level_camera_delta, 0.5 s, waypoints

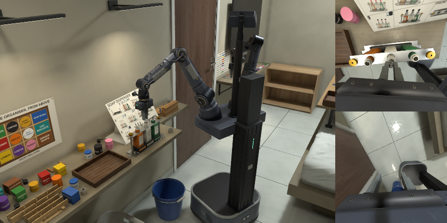R 579 785 2449, 0 100 0, 59 0 -80, 55. L -162 782 1639, 0 100 0, 72 0 69, 12. Base. Camera 982, -1 41 91, 100 2 0

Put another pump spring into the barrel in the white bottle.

R500500500 L499511501501500500488 B500500500
